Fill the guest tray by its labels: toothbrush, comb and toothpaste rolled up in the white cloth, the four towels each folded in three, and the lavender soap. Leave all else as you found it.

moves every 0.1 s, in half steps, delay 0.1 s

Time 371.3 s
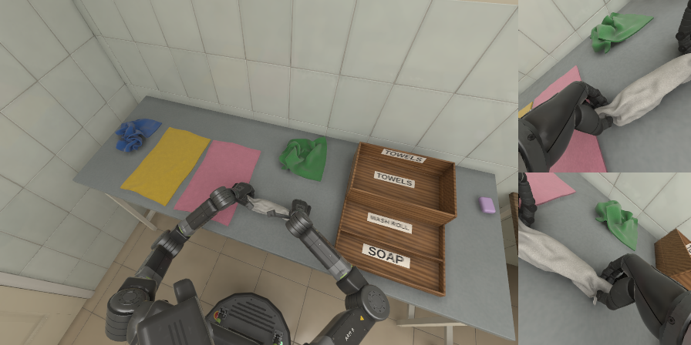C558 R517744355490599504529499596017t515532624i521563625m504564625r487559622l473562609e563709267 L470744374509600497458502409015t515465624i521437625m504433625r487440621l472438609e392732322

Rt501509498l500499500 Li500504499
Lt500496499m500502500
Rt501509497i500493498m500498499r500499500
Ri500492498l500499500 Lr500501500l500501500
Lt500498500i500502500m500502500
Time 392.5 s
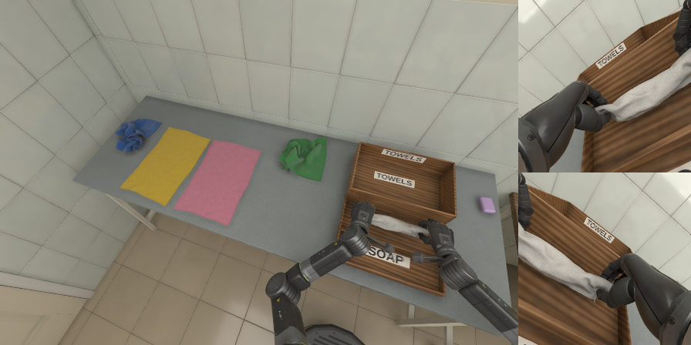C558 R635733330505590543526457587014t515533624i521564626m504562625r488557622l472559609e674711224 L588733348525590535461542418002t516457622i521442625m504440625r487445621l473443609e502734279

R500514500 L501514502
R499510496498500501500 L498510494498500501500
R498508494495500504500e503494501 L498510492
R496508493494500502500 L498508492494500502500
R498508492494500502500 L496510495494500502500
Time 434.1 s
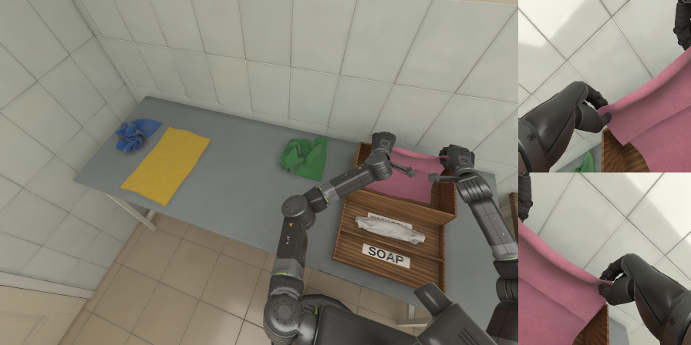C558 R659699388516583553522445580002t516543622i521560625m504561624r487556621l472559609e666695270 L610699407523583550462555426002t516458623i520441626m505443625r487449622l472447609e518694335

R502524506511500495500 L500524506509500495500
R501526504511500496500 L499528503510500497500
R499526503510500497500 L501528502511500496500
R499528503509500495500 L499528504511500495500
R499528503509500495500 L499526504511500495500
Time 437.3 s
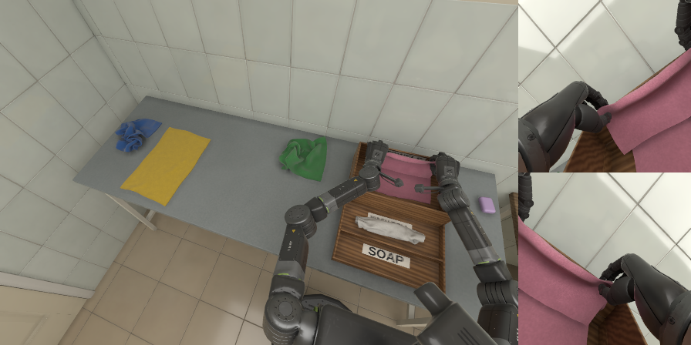C558 R661718395520575563518434573002t516544621i521560625m504561624r487556621l472559609e661709269 L612718413527575560465566433001t516458622i520441626m505443625r487449622l472447609e520706331

R492500481 L491500484498500501500
R492496480498500501500 L490496480496500501500
R490496480496500501500 L490498480
R490498480 L492498480498500501500
R490500480496500501500 L490500480496500501500
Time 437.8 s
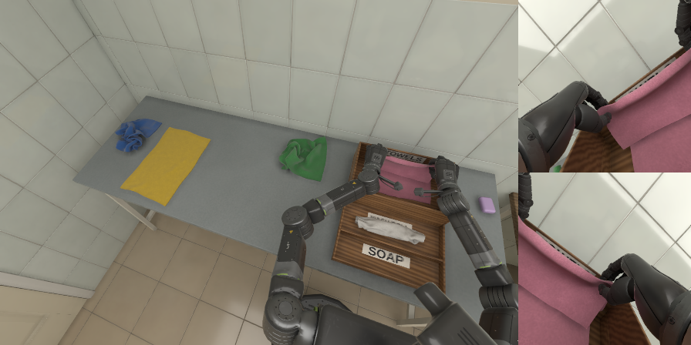C558 R660719390519577561519436574002t516544622i521560625m504561624r487556621l472559609e663710266 L611719409527576559465564432001t516458622i520441626m505443625r487449622l472447609e517708331

R492502481494500502500 L490502480494500502500
R492502481494500502500 L490504482492500502500
R492504480492500502500e510490493 L492504481493500504500
R490504480492500502500 L492504481493500504500
R492504481492500502500 L490506480492500502500
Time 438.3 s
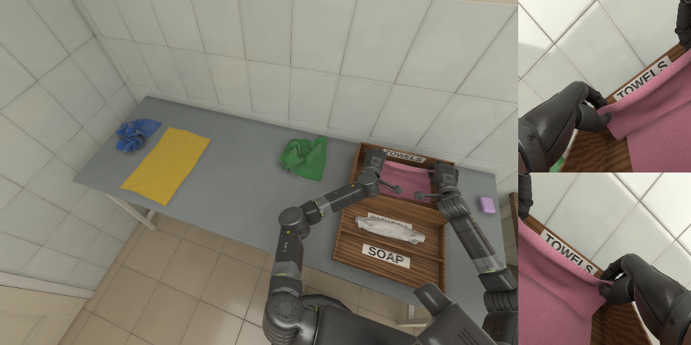C558 R658721385518580557520440578002t516544622i521560625m504561624r487556621l472559609e666709263 L609721404525580554463560429001t516458622i520441626m505443625r487449622l472447609e514709331

R490508482490500503500 L490506480492500502500e490496503
R490506482490500503500 L490506482492500502500
R490504482492500502500 L492506481492500502500
R492508481490500503500 L492510481489500504500
R492512481489500505500 L492510481487500506500
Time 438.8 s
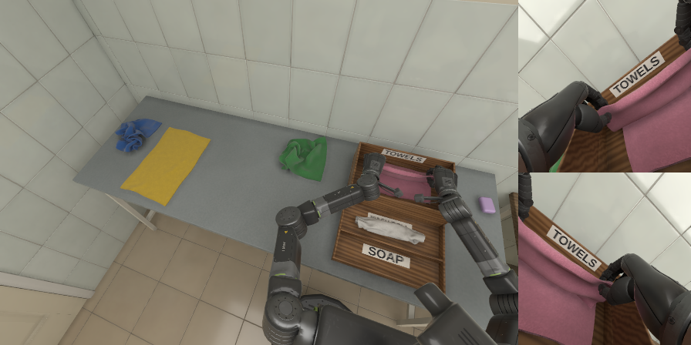C558 R656723380516585551522447582002t516543622i521560625m504561624r487556621l472559609e668708261 L607723399523585548462553424002t516459623i520441626m505443625r487449622l472447609e512709331

R492512481487500506500 L490512482487500506500
R490516480487500504500 L490514482487500504500
R490512482487500504500 L490516482487500504500
R490514482487500504500 L490514482487500506500
R493512485487500504500 L493512485489500505500
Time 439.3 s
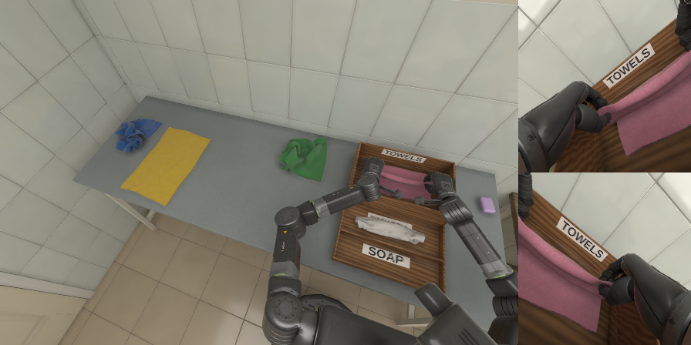C558 R654728375512591540524458588002t516543622i521560625m504561624r487556621l472559609e669707260 L605728394518591538460542419002t516459623i520442626m505443625r487449622l472447609e512709331

R495512489489500505500 L495512489489500504500
R496510493491500505500 L495512491489500504500
R494510494490500503500 L496512493489500504500
R495510491489500504500 L496510493490500503500
R495510491490500503500 L495510491490500503500
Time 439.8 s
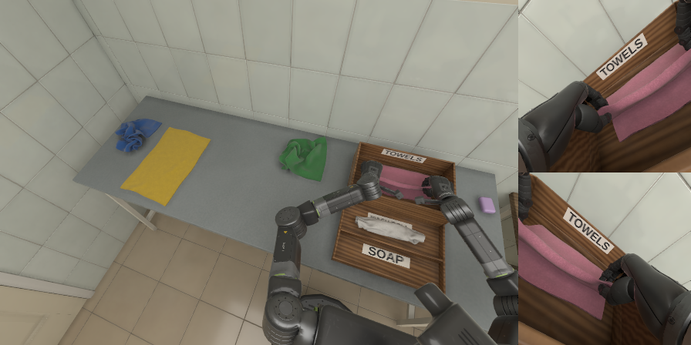C558 R653732373508595531526468591002t516543622i521560625m504561624r487556621l472559609e668707261 L604732391515595528458531415002t516459623i520442626m505443625r487449622l472447609e512709331

R496506495494500502500
Lm500504498
hold
R497496499 L497498499
hold
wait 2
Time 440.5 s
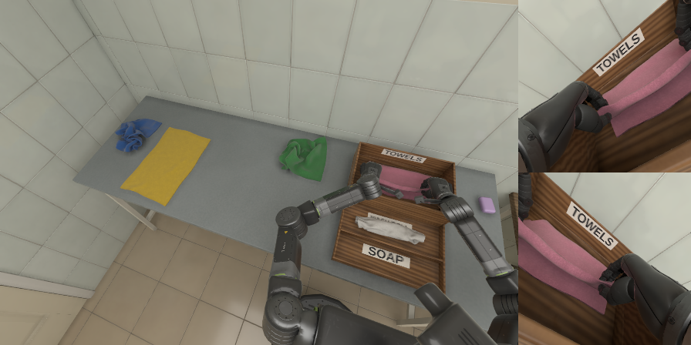C558 R653733372507596527526472592002t516543622i521560625m504561624r487556621l472559609e668707261 L604733390514596525458528414002t516459623i520442626m504443625r487449622l472447609e513709331

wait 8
R497500499498500501500 L497500499498500501500
R497504497t500506498i500494498m500499500r500502501l500502500 L497504497496500501500t501492497i500508497m500501499r500497500l500497500
R497502497498500501500t500495501i500501499m500504501r500508501l500507500 Lt500503500i500499499m500495500r500492500l498491501
Rt499484502i500508500m500507501r500512500l500508500 Lt499514501i500491499m500489500r500487500l500486500
Rt499482502i500509500m500508501r500511500l500509500 Lt499516502i500489500m500488501r500485500
Rt499484502i500508501l500507500 Lt499515501i500490500r500489500l501492500
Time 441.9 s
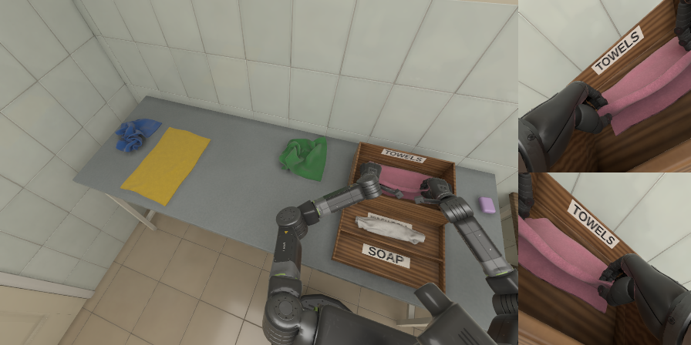C558 R652734371506596526526473593010t516538623i521562625m504564625r487563622l472564609e668707262 L603734390513596523458527413009t516463623i521440625m504439625r487441622l471439610e513709331

Rt500493500m500502500r500503500 Lt500507500i500495500l501494500
R498498501t500498500i500501500 Lt500502500i500499500m500499500
Rl500501500 Lr500499500l500497500
R497498497498500501500t500495500i500506500m500506500r500506500l500507500 L497498499498500501500t500506500i500494500m500494499r500493500l500493500
R496498495494500502500t500498500i500502500m500502500r500502500l500503500 L497500497494500502500t500501500i500499500m500498499r500498500l500498500
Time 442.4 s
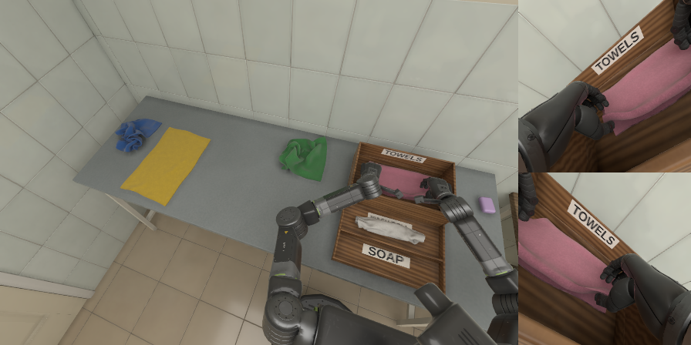C558 R652735372506596526526474593030t515524624i521570625m504569625r487570622l472572609e668707262 L603734390513596523458526413031t515476624i521430625m504430626r487430622l472428609e513709331

R496498495492500502500t500493500i500506500m500507500r500507500l500507500 L496498495492500502500t500506500i500494500m500494500r500494500l500494500
R496498495493500504500t500498500i500501500m500501500r500501500l501501500 L496498495492500502500t500502500i500498500m500499500r500498500l500498500
R498498494492500502500t500493500i500507500m500507500r500507500l501506500 L496498495493500504500t500508500i500493500m500493500r500493500l500492500
R496498495492500502500t500490500i500510500m500510500r500510500l500510500 L496498495495500504500t500511500i500489500m500489500r500489500l500489500
Rt500485500i500515500m500515500r500514500l500511500 L496498495496500501500t500516500i500485500m500484500r500485500l500486498
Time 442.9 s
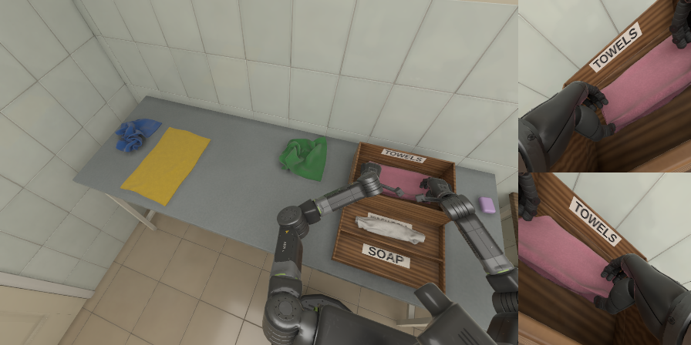C558 R652735370504598519527481594045t515517624i521577626m504577625r487578622l473580609e668705263 L603735389510598517457519412046t515484624i521423625m504423625r487422622l472419610e514707332

R497498497t500487500i500513500m500513500r500513500l500509499 Lt500513500i500487500m500487500r500487500l500490498
Rl501505499 Ll500495498
Rl500505498
Rl500503499
R497494499 L497496499
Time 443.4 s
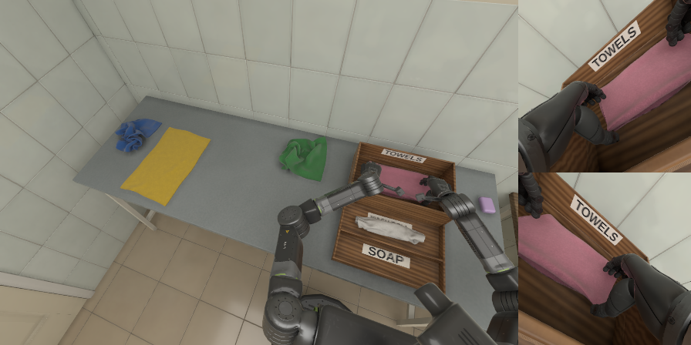C558 R652735370503598518527482595075t514502624i521592626m504592625r487593622l473592608e668705263 L603735388510598515457518411076t515499624i521408625m504408625r487407622l473409608e514707332

R497486497498500501500 L497486497498500501500
R497476497496500501500e504482507 L497476497496500501500
R496472495496500501500 L498472494496500501500e505480509
R498474494494500502500 L496474495494500502500
R496474495 L496472495
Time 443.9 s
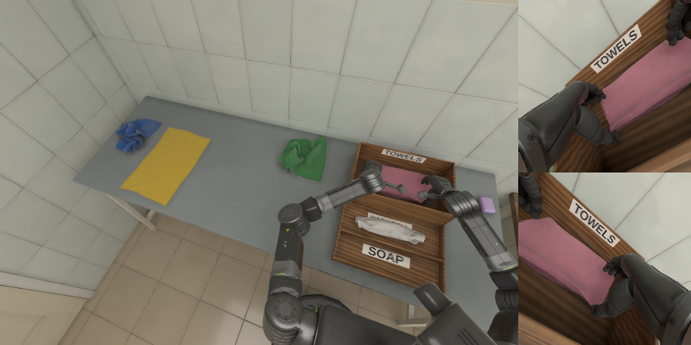C558 R652731369502599515527484595075t514502624i521592626m504592625r487593622l472594608e668702264 L603731388509599513457516411077t515499624i521408625m504408625r487407622l473409608e515705333

R496470495496500501500 L496472495496500501500
R496458493 L496460493
R496448493 L496448493
R496442493 L495442491
R493442492 L495442491
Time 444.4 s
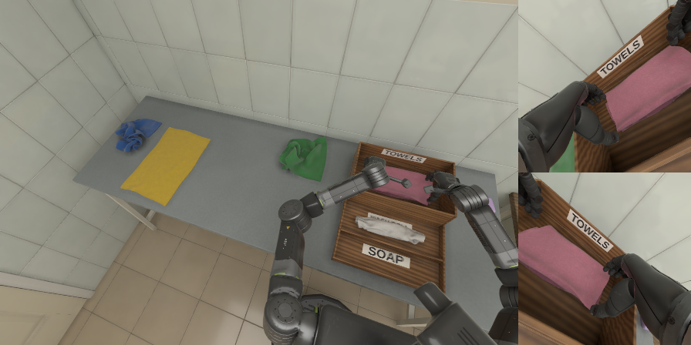C558 R651719368501599513527487595075t514502624i521592626m504592625r487593622l472594608e669697266 L602719386508599511457513411077t515499624i521408625m504408625r487407622l473409608e516699334

R495442491 L496444493
R496450493 L496448493
R496468495 L496468495
L497488497
hold
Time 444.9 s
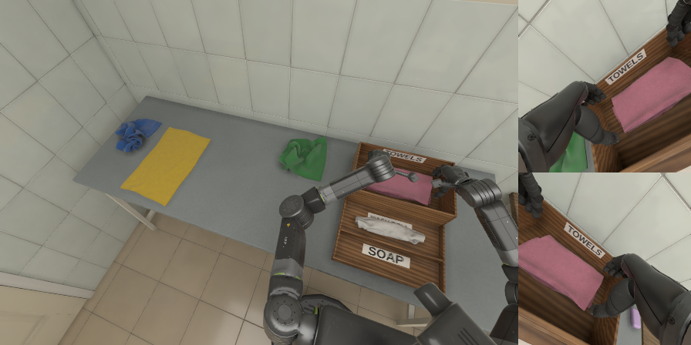C558 R650710366501599513527487595075t514502624i521592626m504592625r487593622l472594608e669693267 L602710385508599511457513411077t515499624i521408625m504408625r487407622l473409608e517694335

hold
hold
R497496499 B500503500
B499507500
B498512500
B498517500
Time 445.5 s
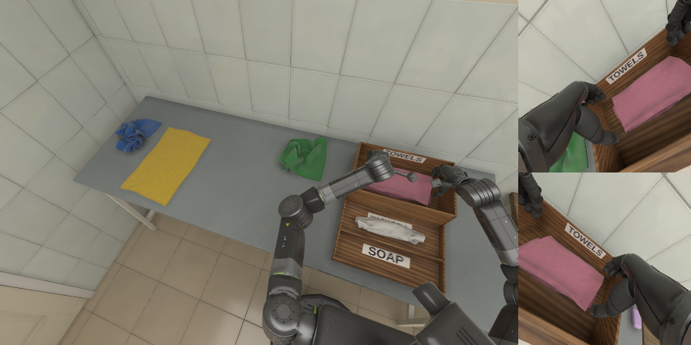C558 R648710367501599513527487595075t514502624i521592626m504592625r487593622l472594608e667693268 L599710386508599511457513411077t515499624i521408625m504408625r487407622l473409608e514694336

B498522499
B497526499
B497530500
B496534500
B496539499
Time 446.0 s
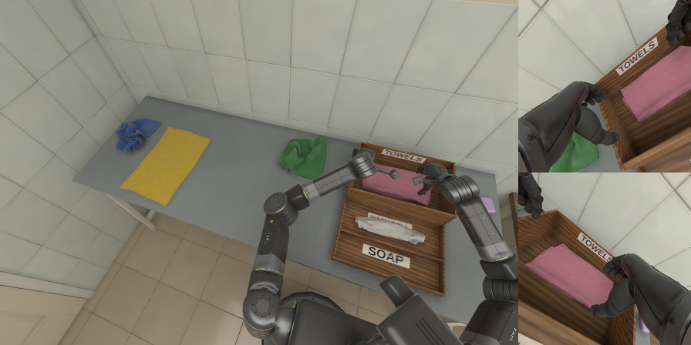C558 R634710371501599513527487595075t514502624i521592626m504592625r487593622l472594608e652693271 L585710389508599511457513411077t515499624i521408625m504408625r487407622l473409608e499694340

B495544499
B495547499
B494550499
B494554499
B494557499
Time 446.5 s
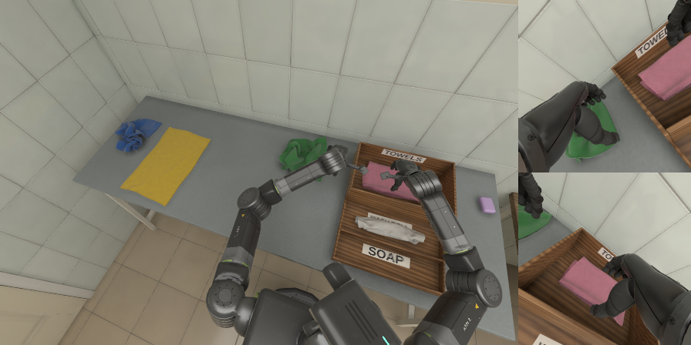C558 R612710376501599513528487595075t514502624i521592626m504592625r487593622l472594608e633693276 L563710395508599510457513411077t515499624i521408625m504408625r487407622l473409608e480694345

B494561499
B493563499
B493565499
B493567499
B492570499
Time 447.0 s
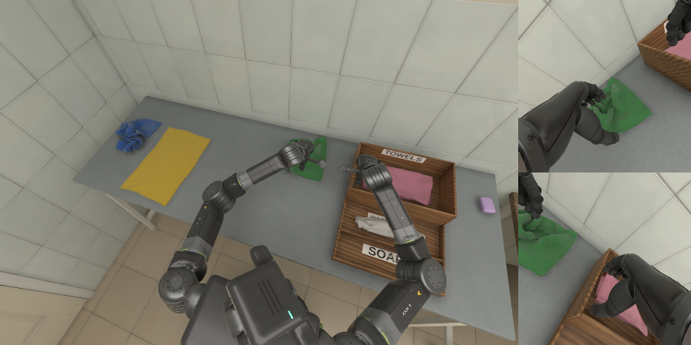C558 R575710385502599513528487595075t514502624i521592626m504592625r487593622l472594608e593693285 L527710404508599511456513411077t515499624i521408625m504408625r487407622l473409608e441694355

B492571499
B492572499
B492573499
B492574498
B492575498
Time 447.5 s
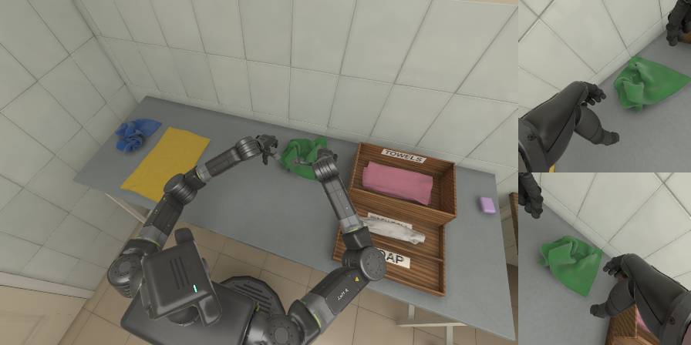C558 R541710393502599513528487595075t514502624i521592626m504592625r487593622l472594608e563693293 L493710412508599510456513411077t515499624i521408625m504408625r487407622l473409608e411694363

B492575499
B492574499
B492574499
B492573499
B492572499
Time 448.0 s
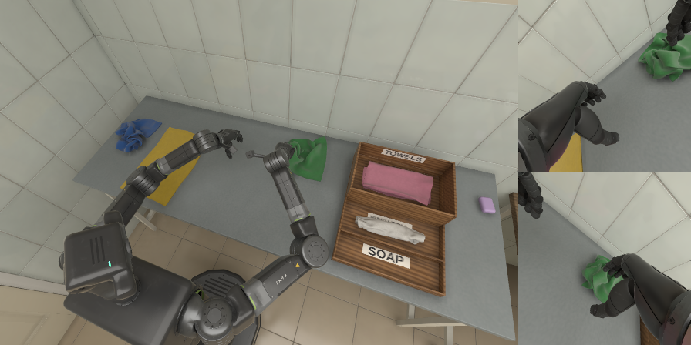C558 R499710404502599513529487595075t514502624i521592626m504592625r487593622l472594608e516693304 L450710424508599510455513411077t515499624i521408625m504408625r487407622l473409608e364694376

B492571498
B492569499
B492567499
B493565499
B494563499
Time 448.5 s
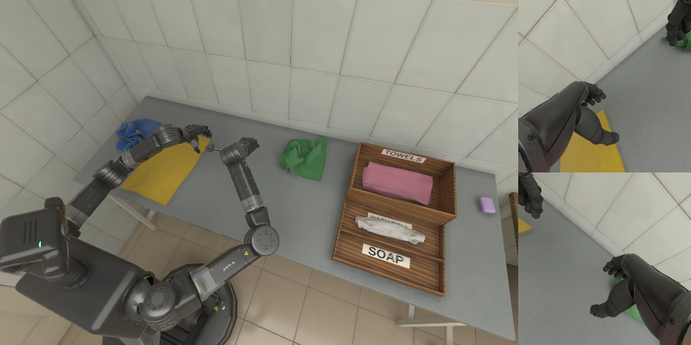C558 R463710413502599513530487595075t514502624i521592626m504592625r487593622l472594608e479693313 L414710433508599510455513412077t515499624i521408625m504408625r487407622l473409608e328694385

B494559499
B494555499
B494553499
B494549499
B495546499
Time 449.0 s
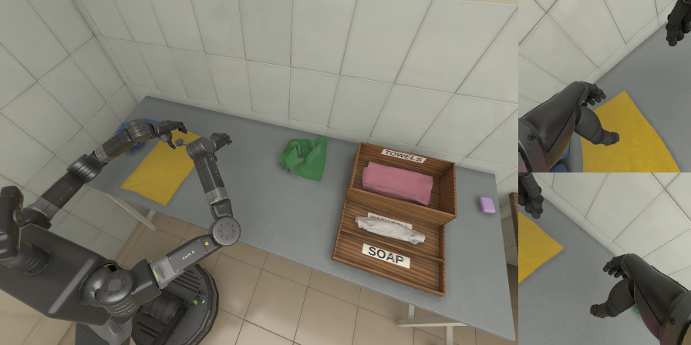C558 R437710420502599513530487595075t514502624i521592626m504592625r487593622l472594608e456693320 L388710440509599510455513412077t515499624i521408625m504408625r487407622l473409608e305694392

B495541499
B496537499
B496534499
B497529500
B497524500
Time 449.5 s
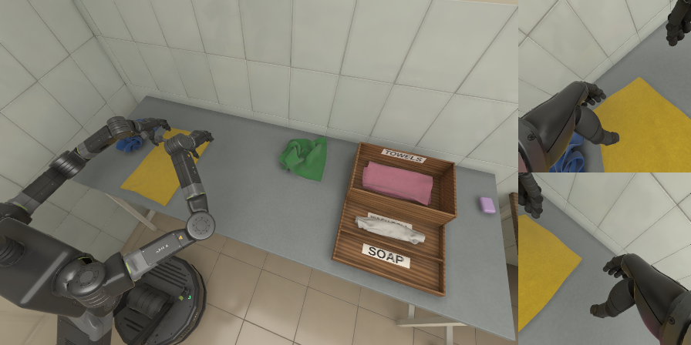C558 R415710426502599513530487594075t514502624i521592626m504592625r487593622l472594608e431693326 L367710446509599510454513412077t515499624i521408625m504408625r487407622l473409608e281694399

B498520500
B499516500
B499511500
B499505500
hold
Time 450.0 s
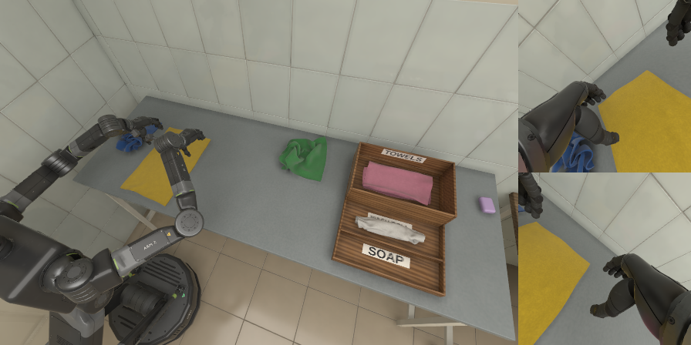C558 R408710428502599513530487594075t514502624i521592626m504592625r487593622l472594608e424693328 L360710448509599510454513412077t515499624i521408625m504408625r487407622l473409608e274694401

hold
hold
hold
hold
R474500479496500501500t501499500l500501500 L473500479496500501500l500497499
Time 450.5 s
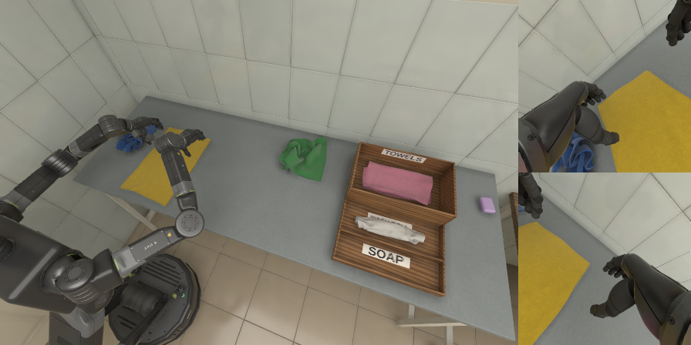C558 R408710428502599513530487594075t514502624i521592626m504592625r487593622l472594608e424693328 L360710448508599510454513412077t515499624i521408625m504408625r487407622l473409608e274694401

R454504460494498502500i500501500m500501500r500501500 L452504459494498502500t500501500i500499500m500499500r500499500
R445506450492498502500 L440506449492498502500l500497499
R445506452490498503500t500499500i500501500m500501500 L440506449490500503500l500498499
R446506454491498505500l500502499 L441508451491500505500
R446506454491498505500i500501500m500501500r500501500 L443508451491498505500i500499500m500499500r500499500
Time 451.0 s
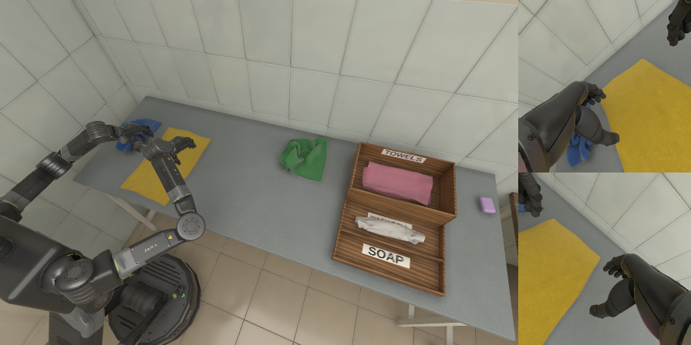C558 R397712417500600507529493595077t515500624i521593626m504593625r487593622l473593608e425695326 L348711437507600505455507411078t515500624i521407625m504407625r487406622l473406607e264699401

R445506452490498503500 L442508449491498505500
R447506451492498502500t500499500m500501500 L443506451491498505500t500501500l499497499e455510497
R445508452493498504500l499503499 L442508449490500503500e455508497
R451506457491498505500 L445506452490500503500
R468504472 L465504469
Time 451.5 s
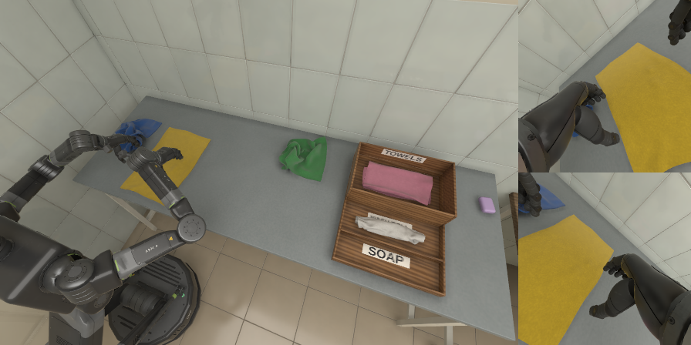C558 R383714404496600500528501596079t515499624i521594626m504594625r487594622l473594608e425697325 L333714424504600498456500410080t515501624i521406625m504406625r487405622l472405607e252703401

Re501492502
L497500499499500503500
hold
L499498498
hold
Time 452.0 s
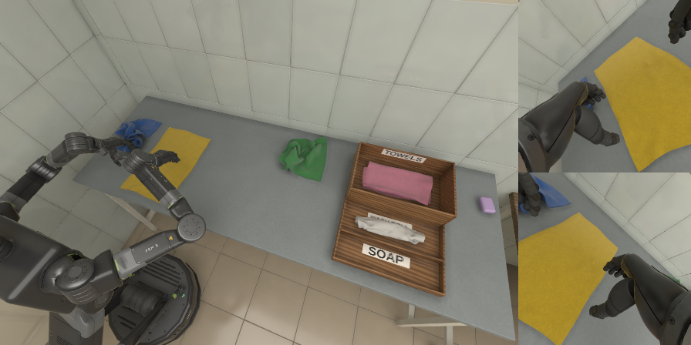C558 R381714402495600498527503596079t515499624i521594626m504594625r487594622l472596607e425696325 L330714421502600496456497410080t515501624i521406625m504406625r487405622l472404607e249704400

L499496498
L501496497
hold
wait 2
R499518503502502499500 L501520504
R498540507 L505542511502502499500
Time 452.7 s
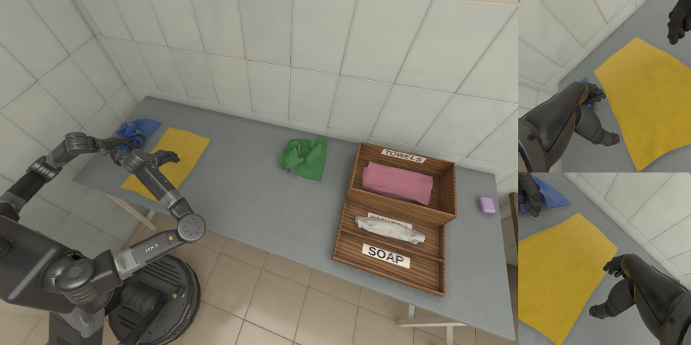C558 R381714402495600498527503596079t515499624i521594626m504594625r487594622l472596607e425696325 L330714421502600496456497410080t515501624i521406625m504406625r487405622l472404607e249703400

R498552507502504499500 L504554513502504499500
R499552509 L504550513504504499500
R498552507501504497500 L504552513504504499500
R500550506503504497500 L506550513
R500550508504504499500 L506550513501504497500
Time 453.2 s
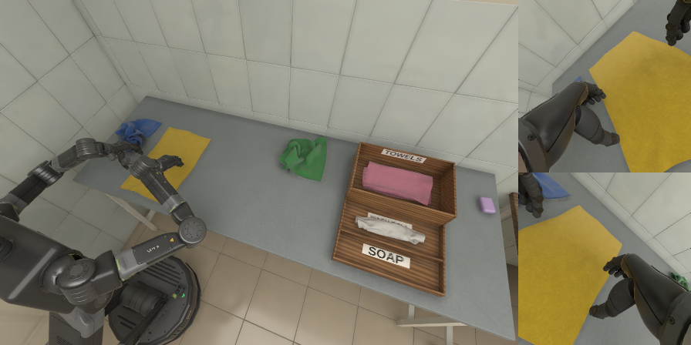C558 R381727405496600500530501595080t515499624i521594626m504594625r487594622l472596607e424703323 L332727425503600498453499411080t515501624i521406625m504406625r487405622l472404607e247710398

R500546508 L505548511
R499536504502502499500 L502536508502502499500
R498522501 L501520502
R497514499 L499514498
R499512498 L499514496
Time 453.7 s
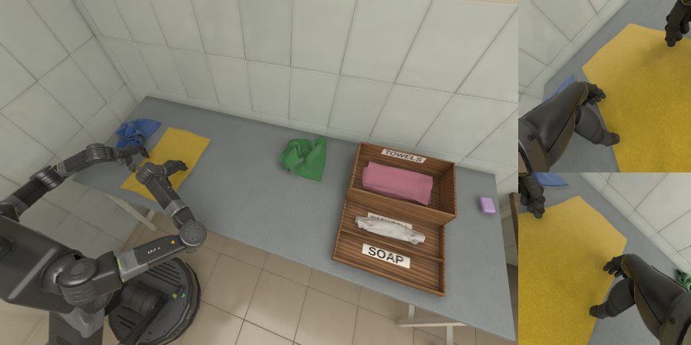C558 R381739407497600502533499595080t515499624i521594626m504594625r487594622l472596607e423709321 L334739428503600499451500413080t515501624i521406625m504406625r487405622l472404607e245715395

R499514498 L497514499
R499514498 L497512499
R499514498 L499512498
R499512498 L499512498
R499508498 L499508498
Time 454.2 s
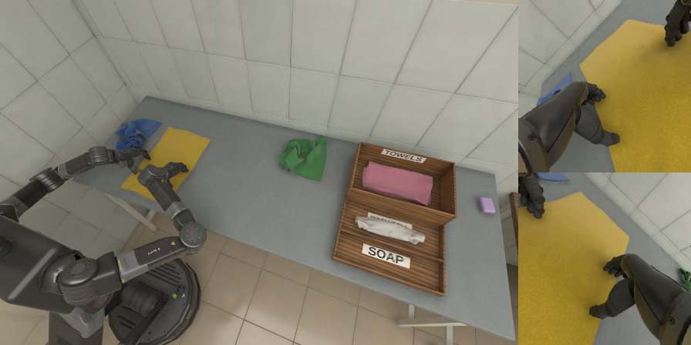C558 R381743407497600502533499595080t515499624i521594626m504594625r487594622l472596607e422711320 L333743428503600499451500413080t515501624i521406625m504406625r487405622l472404607e245717394

hold
hold
L499500498502500499500
Rt500502500i500499500m500498500r500499500l500499501 L499502498t500499500i500501500r500502500l500502501
R499502498502500499500t500507501i500498500r500495500l500495502 Lt501493501i500504501m500502501r500506500l500505502
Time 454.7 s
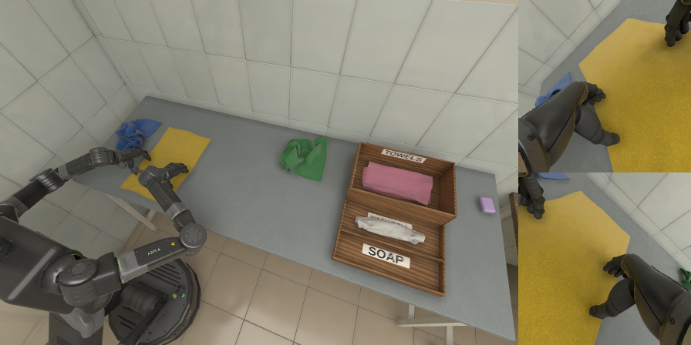C558 R381743407497600502533499595080t515499624i521594626m504594625r487594622l472596607e422711320 L333743428504600500451502413080t515501624i521406625m504406625r487405622l472404607e244717393

Rt500513501i500495500m500496500 Lt501486501i500507501m500504500
Rt501517500i500493500m500495500r500495500 Lt501483501i500509501m500505500l500504501
Rt501517500i500493501m500495500l501498501 Lt501483500i500508500m500505500r500502500
Rt501515499i500492500m500494500r500496500l500496501 Lt501485499i500508500m500506500r500503500l500503500
Rt500509499m500495500r500495500l500497500 Lt500490499i500506499m500506500r500506500l500504500
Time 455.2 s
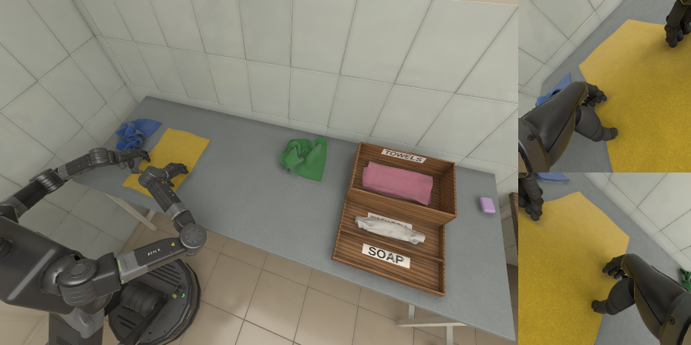C558 R381743406497600503533498595061t516512625i521587626m504589625r487588622l472591609e422711320 L333743427504600500451501413061t515488625i521414626m504410625r487411622l472411609e244717394

Rt500502499i500497499m500497500r500497500l499500500 Lt500495499i500506499m500507500r500509500l500508500
Rt499492500i500503499m500501500r500501500l499504499 Li500506499m500507500r500510500l500509500
Rt499486501i500506500m500503501r500504500l500506498 Lm500506500r500509500l500508500
Rt499486500 Lt500501500m500505500r500506500l500506500
Rt500488500m500503500l500503499 Li500502500r500504500l500504500
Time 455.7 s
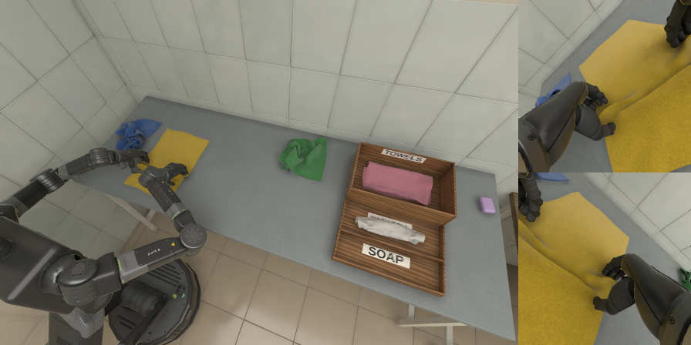C558 R381743407497600503533498595060t515512624i521587625m504587625r487587622l473588610e422711320 L334743428504600500451502413044t516480624i521423625m504420625r487424622l472422609e244717394

Rt500491500 Lr500503500l500503500
Rm500503500 Lm500502500
Rt500501500i500498500m500499500r500499500l500499500 Lt500501500
Rt500508500r500495500l500495500 Lt500504500i500498500m500499500r500497500l500498501
Rt501517500i500494500m500496500l500496500 Lt499509500i500493500m500495500r500490500l500492501
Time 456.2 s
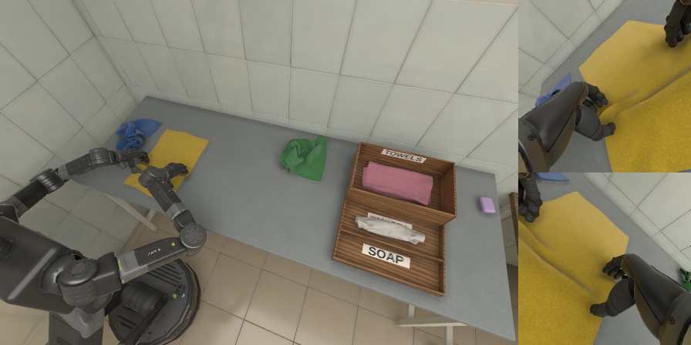C558 R381743407497600503533498595070t515503624i521588626m504588625r487588622l473588610e422711320 L334743428504600500451502413042t516480624i521424625m504422625r487428622l472426609e244717394

Rt501523499i500491500m500494500l499499499 Lt499512500i500490500m500492500r500487500l501490501
Ri500491500m500494500r500497500l499500498 Lt500511500i500491500m500492500r500489500l500489499
Rt500511498i500493499m500493499r500494500l499497498 Lt500509500i500493500m499493500l500493499
Rt500504499i500494499m500493499r500490500l499493498 Lt500507500
Rt500499500m500493500r500491500l500493499 Lm499497501
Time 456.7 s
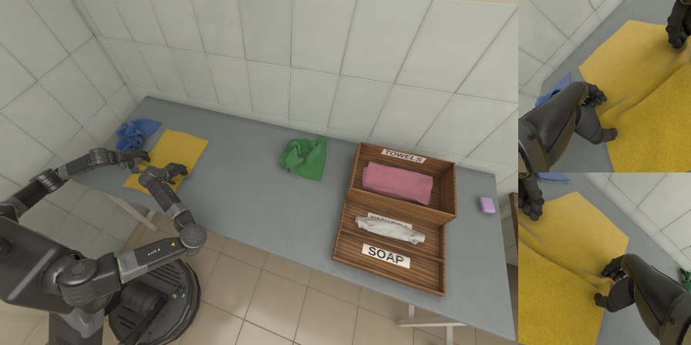C558 R381743407497600503532498595040t516525623i521578625m504581625r487581622l473581610e422711320 L334743428504600500451502413063t515491624i521414625m504414625r487414622l472413609e244717394

Rm500496501 Lt500500501i500502500m500501501r500501500l500502500
Rt500495501i500501501m500500501r501500500l500501500 Lt501491500i500504500r500505500l500505500
Rt499489502i500506501m500506501r500507500l500505500 Lt501483499i500507500m500504500
Rt499485501i500509500m500508500r500511500l500512500 Lt501476498i500510500m500505500
Rt499486501i500508500m500508500r500510500 Lt501481498i500509500m500506500r500503500l500502500
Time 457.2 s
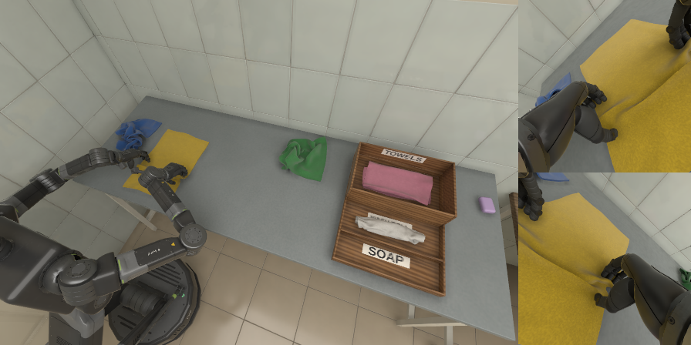C558 R381743407497600503532498595040t516522624i521577626m504577625r488575622l472577609e422711320 L334743428504600500451502413059t515488624i521416625m504413625r487417622l472416609e244717394

Rt500488500i500505500m500506500 Lt500491499i500507500m500506500r500505500l500505500
Rt500491500m499504500l500502500 Li500505500m500507500r500508500l500508500
Lt500502501r500507500l500508500
Rt500499500i500498500m500499500r500498500l500498500 Lt500503501r500505500
Rt500508500i500497500r500495500l500495500 Lt499506501i500499500m500501500r500500499l500500501
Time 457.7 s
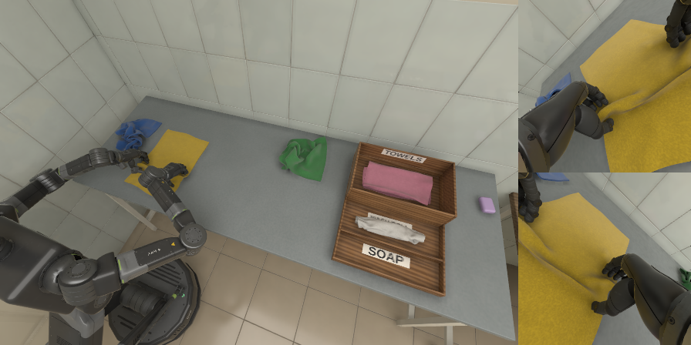C558 R381743407497600503533498595063t515507624i521584626m504586625r488585622l472587609e422711320 L334743428504600500451502413033t516472623i521426625m504423625r487426622l472425609e244718393

Rt501517499i500493500m500496500 Lt499512501i500495500m500497500r500494500l500494500
Rt501524497i500490499m500495499 Lt499515501i500492500m500495500r500490500l501493500
Rt501520497i500491499m500494499r500497500l500497500 Lt500514501i500493500m500495500l500492499
Rt500510498i500493499m500493500r500494500l500494500 Lt500511501i500494500m500495501
Rt500501501r500492500l500492500 Lt500508500l500497500
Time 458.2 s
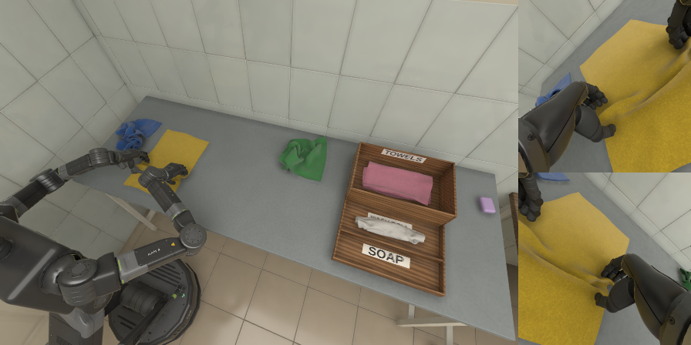C558 R381744407497600503532498595033t516529622i521575625m504579624r488579622l472581609e422711320 L334743428504600500451502413052t515486624i521419625m504419625r487418622l473417609e244717394

Rt500497501m500496501r500493500l500493500 Lt500506500i500497500
Rt500496501r500495500 Lt501500500i500501500m500501500r500502500l500502500
Rt500494501i500501500m500500501r499500500l500501500 Lt501491500i500504500r500505500l500506500
Rt499489502i500505501m500503501r500506500l500506500 Lt501483499i500508500m500504500
Rt499486502i500507501m500505501r500509500l500508500 Lt501476497i500511499m500506499
